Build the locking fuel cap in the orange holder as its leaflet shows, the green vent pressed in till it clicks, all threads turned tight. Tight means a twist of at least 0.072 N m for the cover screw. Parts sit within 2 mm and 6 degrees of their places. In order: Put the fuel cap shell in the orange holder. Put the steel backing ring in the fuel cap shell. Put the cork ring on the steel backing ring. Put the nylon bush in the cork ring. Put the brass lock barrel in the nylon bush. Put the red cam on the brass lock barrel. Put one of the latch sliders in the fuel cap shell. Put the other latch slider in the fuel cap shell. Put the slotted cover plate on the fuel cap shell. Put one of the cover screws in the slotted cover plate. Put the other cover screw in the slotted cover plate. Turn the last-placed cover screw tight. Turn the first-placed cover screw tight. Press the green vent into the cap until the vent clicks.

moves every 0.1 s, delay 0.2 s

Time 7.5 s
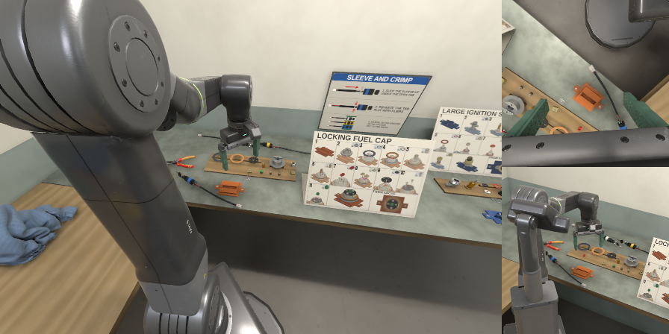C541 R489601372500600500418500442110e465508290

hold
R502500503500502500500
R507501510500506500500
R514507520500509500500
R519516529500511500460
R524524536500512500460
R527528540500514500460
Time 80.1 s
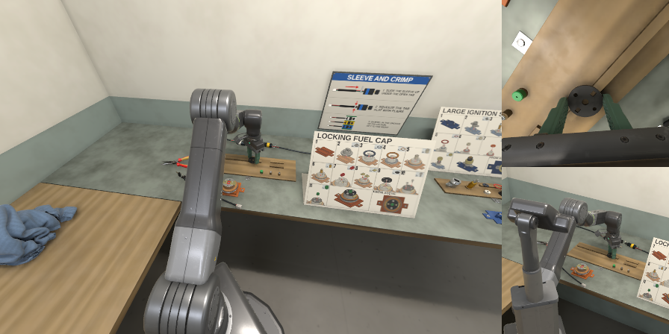C541 R500655439500600500442500581051e474551362

hold
hold
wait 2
R499489498
R498479495
R491473483
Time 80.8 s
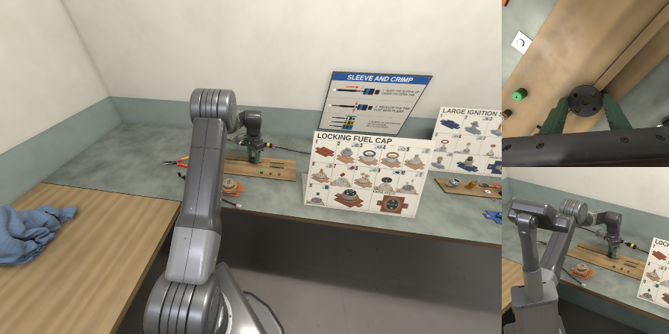C541 R500654438500600500442500581051e474550361

R482474470
R474481458
R470491449499500500500
R469496446
R469497448
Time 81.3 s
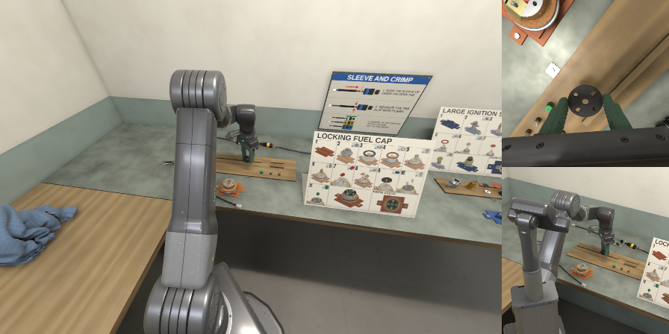C541 R490643422500600501442500581051e468533347

R471498452
R475498458
R480500466
R484502473
R490505483
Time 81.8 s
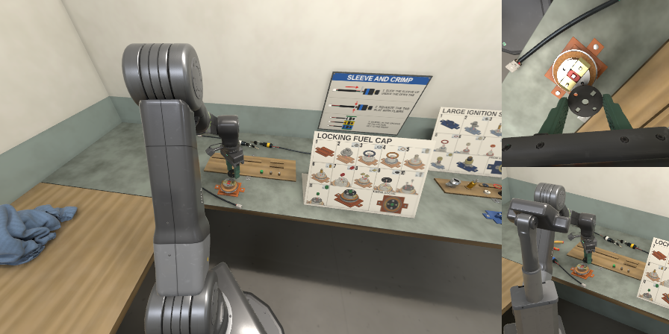C541 R476643398500600500442500581051e462522331

R495506490
R498504496
hold
hold
hold
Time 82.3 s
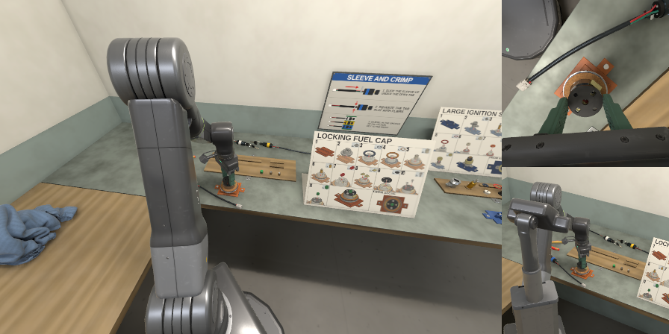C541 R473645393500600500442500581051e460521329

R500500499
R500501499
R500502499
R500502499
R500502499
R500503499
R500504499
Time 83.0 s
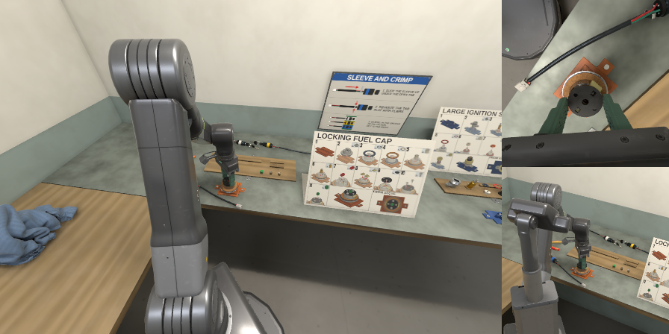C541 R473647393500600500442500581051e460521330

R500504499
hold
hold
R499500499
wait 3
R500499499500500500510
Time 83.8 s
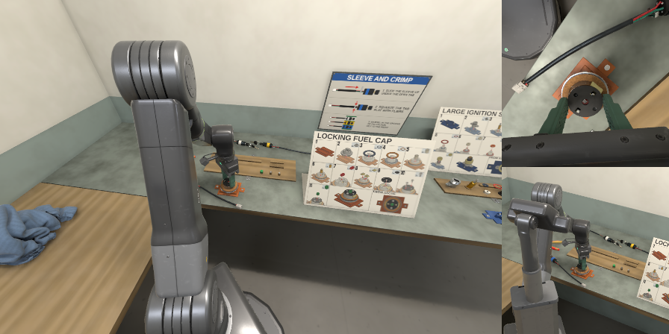C541 R473648393500600500442500581051e460522331

R500499499500500500508
hold
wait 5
R503492500500495500500
R509485503500489500500
R523487509500485500500
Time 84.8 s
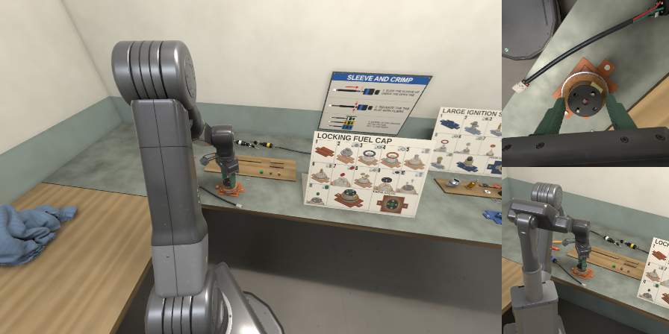C541 R473648393500600500441500581059e461522330

R537494516500483500460
R548498521500481500460
R553500523501479500460
R554500524501478499500
R553500523500479499477
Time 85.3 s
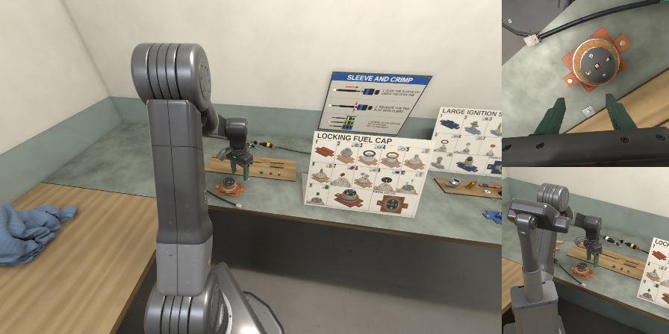C541 R494643403499600500417499555040e470525336

R547501521500480499500
R541503517501481500500
R531508513501484500500
R522513509500488499500
R511513505500493499500
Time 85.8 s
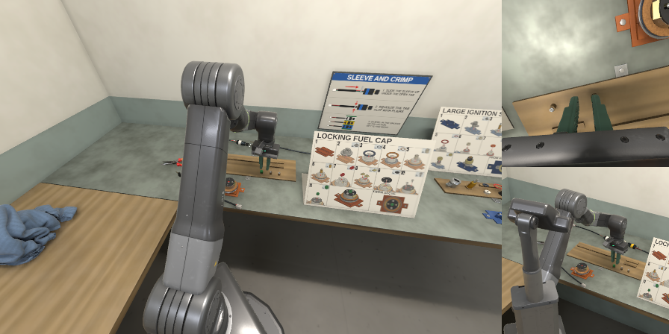C541 R517646414499600500403499522017e482534346

R504510501
R501505499
hold
hold
hold
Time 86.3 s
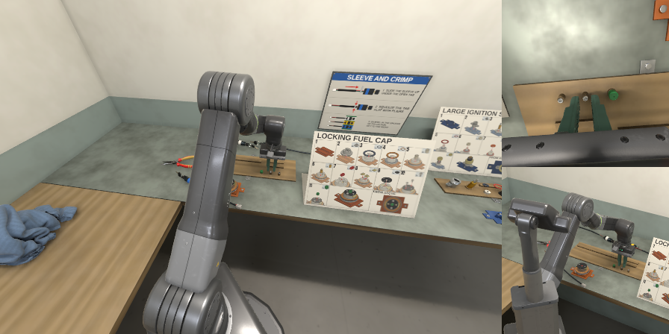C541 R521650415500600500401500516017e484538349

R499503499
R499507499
R500506499
R500503499
R500501499
R500501499
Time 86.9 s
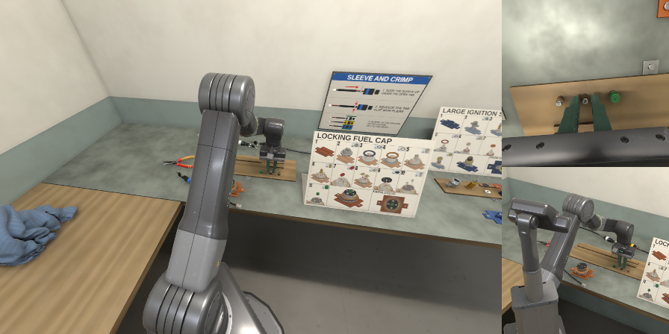C541 R521653415500600500401500516017e485539350

R500500499500500500483
hold
hold
hold
hold
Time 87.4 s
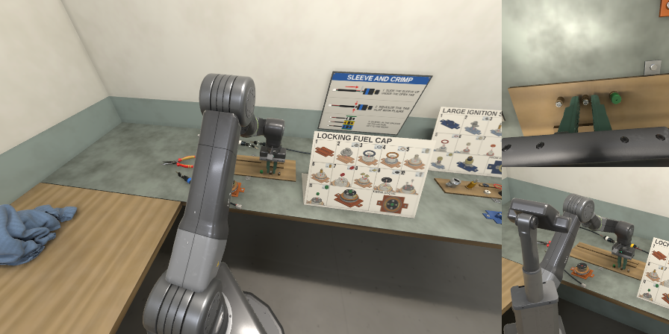C541 R521653415500600500401500516008e485539350

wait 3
R499490499500496500500
R497480498500492500500
R486472494500489500500
R473471489500487500500
R457479484500486500500
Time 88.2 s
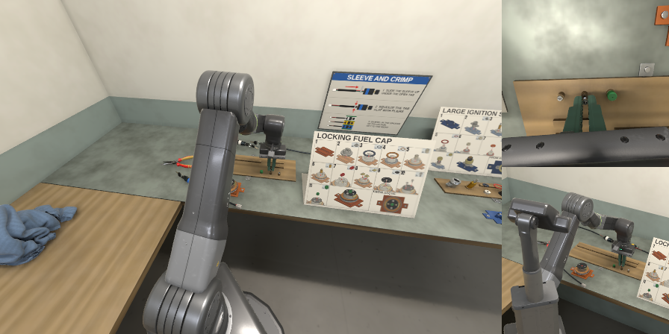C541 R518646414500600500400500506008e483535346

R447491480500485500500
R444497478500484500500
R445498478500484500500
R450498480500485501500
R456499482500486501500
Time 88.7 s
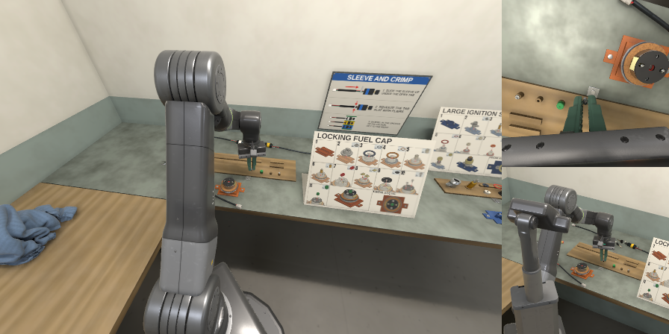C541 R489641403501600500403501475008e469525335

R465501485500489501500
R472503489500491500500
R482505493500495500500
R491506496
R497505498
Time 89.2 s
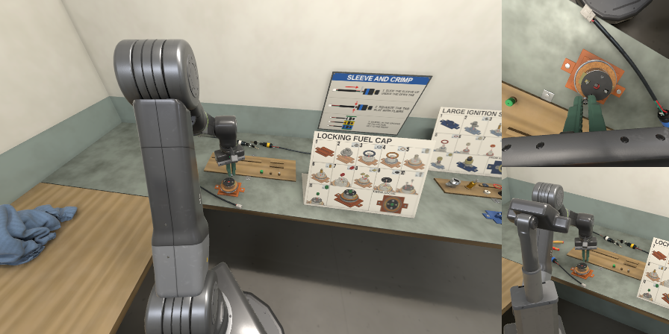C541 R474642398500600500409501459008e461521330

hold
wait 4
R499500499
R499501499
R500502498
R500502498
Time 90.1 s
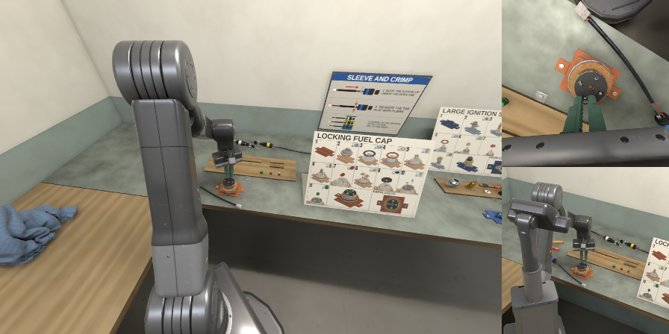C541 R473644398500600500409500460008e461522331

R500503499
R500504499
R500504499
R500503499
hold
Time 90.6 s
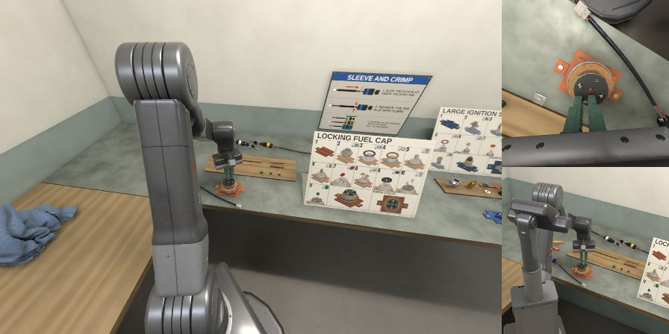C541 R474646398500600500409500460008e461523332

hold
R500501499500523500500
R500501499500545500500
R500501499500554500500
R500501499500555500500
R500501499500556500500
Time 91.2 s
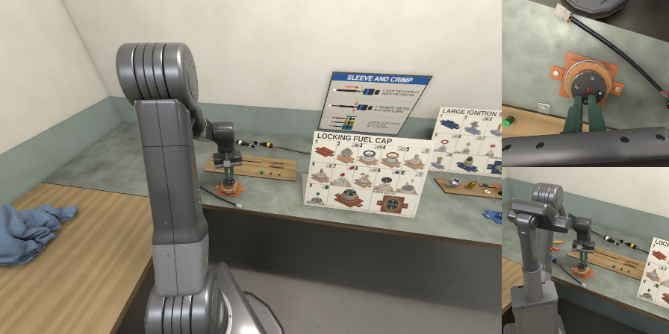C541 R474646398500600500400500501008e461523333

R500501499500556500500
R500500499500556500500
R500500499500556500500
R500500499500556500500
R500500499500555500500
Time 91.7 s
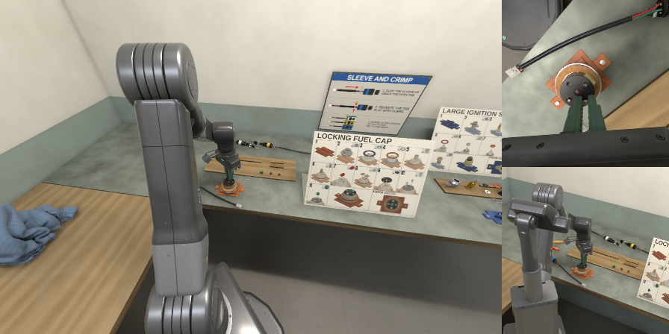C541 R474646398500600500450500586008e461523333

R501500499500555500500
R501500499500555500500
R500500499500555500500
R500500499500555500500
R500499499500555500500
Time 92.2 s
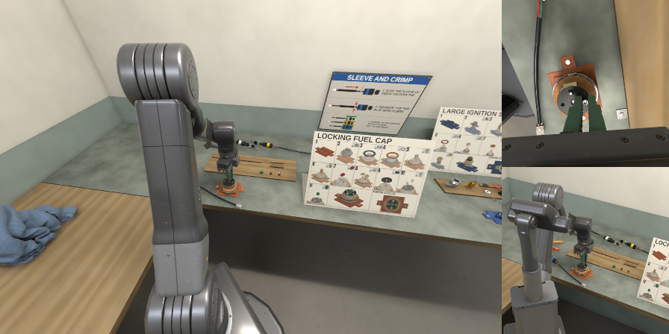C541 R474646398500600500557500582008e461523333

R500499499500551499510
R500499499500532499507
R500499499500512500500
hold
hold
